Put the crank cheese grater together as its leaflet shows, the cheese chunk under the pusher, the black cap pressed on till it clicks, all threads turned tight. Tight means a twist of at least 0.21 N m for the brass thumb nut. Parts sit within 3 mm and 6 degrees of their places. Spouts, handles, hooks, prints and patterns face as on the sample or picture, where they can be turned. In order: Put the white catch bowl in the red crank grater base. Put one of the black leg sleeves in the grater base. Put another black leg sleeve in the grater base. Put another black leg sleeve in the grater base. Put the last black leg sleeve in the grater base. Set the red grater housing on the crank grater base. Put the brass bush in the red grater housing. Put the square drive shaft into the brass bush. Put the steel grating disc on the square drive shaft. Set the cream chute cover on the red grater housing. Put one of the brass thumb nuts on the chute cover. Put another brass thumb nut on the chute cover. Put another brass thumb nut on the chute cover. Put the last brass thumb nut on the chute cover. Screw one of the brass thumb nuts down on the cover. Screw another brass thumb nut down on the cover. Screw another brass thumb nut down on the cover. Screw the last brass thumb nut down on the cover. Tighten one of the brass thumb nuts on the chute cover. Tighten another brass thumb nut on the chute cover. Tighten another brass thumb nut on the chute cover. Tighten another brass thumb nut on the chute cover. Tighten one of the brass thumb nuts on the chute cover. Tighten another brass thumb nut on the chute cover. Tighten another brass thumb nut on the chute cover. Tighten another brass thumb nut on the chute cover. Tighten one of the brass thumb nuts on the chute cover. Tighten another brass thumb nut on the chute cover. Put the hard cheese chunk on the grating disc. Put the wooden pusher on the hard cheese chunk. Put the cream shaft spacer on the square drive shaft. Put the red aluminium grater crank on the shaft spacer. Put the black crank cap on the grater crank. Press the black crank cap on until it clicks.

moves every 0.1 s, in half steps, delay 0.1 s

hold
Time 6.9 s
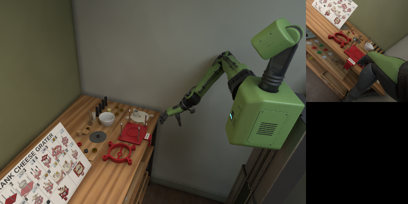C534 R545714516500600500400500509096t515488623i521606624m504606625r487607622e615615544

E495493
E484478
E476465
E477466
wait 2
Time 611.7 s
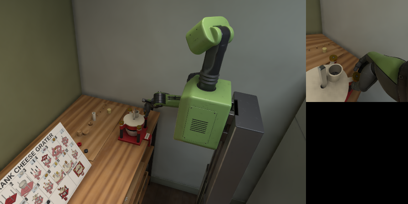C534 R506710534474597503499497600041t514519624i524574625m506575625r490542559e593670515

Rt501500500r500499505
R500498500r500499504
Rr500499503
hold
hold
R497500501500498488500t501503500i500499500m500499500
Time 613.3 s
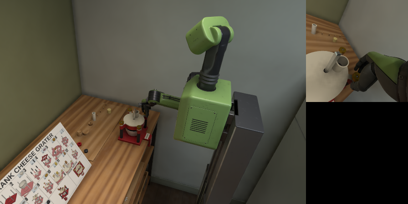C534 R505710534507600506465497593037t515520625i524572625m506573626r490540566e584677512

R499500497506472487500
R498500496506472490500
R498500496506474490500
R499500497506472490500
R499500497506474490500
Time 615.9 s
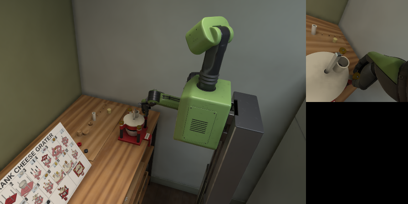C534 R505710534502600504474496597019t513529624i524560624m507565625r490540559e584677512

R506498501496524518500r500501498
R508500502497524520500
R508500502498520522500
R509500501499516525500t508530488r500501499
R509500501498512527500
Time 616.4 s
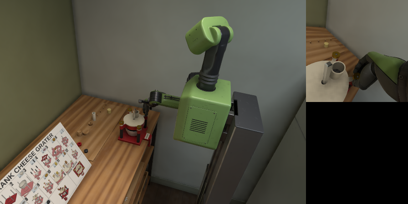C534 R505709534483599503495496600019t512529624i523560624m507565625r490541557e589673514

R508500502498506518500
R506500501
Rt509531488i498491497r500501500
hold
Rt507523492i499493497m498486494
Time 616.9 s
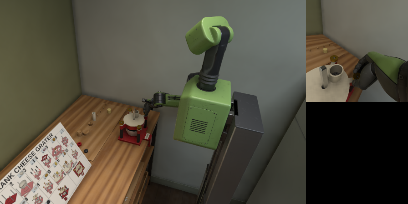C534 R505709534473596503499497600019t513529624i523560624m507565625r490543556e593670516

Rt502508498i500497499m499495498
Rt499499500i500501500m500501500r500499500
Rt500498500i500502500m501502500
Rt500498500i500503500m501503500
Rt500497500i500504500m500504500
Rt501491500i500512501m500508500r500499504
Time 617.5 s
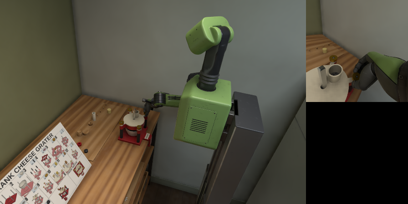C534 R506709535473596503499497600027t513525624i524564624m507569626r490542556e593670516

Rt502493500i499513501m499506500r500498506
Rt502496500i500508501r500498508
Ri500502500
Rr500500504
hold
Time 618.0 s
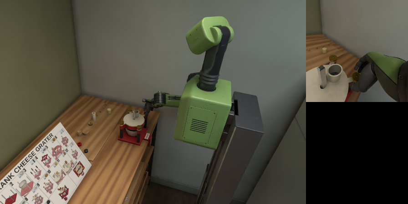C534 R506709534474596503499497600042t515518624i524575625m506575626r490540565e593670516

hold
R497500501500498488500t500501500m500499500
R496500500500494477500t500506499i500497499m500497499
R492500498502488473500t500502500i500498500m500498500
R494498499501482475500t500506499i500497500m500497499
R496498500502478478500t500499500i500501500m500500501
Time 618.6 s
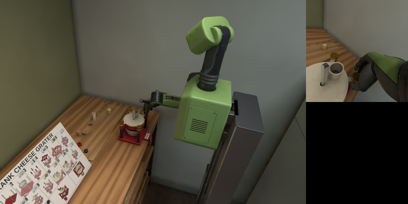C534 R505710534488599503492497600036t515522624i524573625m506573625r490540566e586675513

R498500499503476480500i500501500m500501500
R498500499503476483500i500501500m500501500
R497500498505474484500
R497500498504474486500
R497500498506474487500
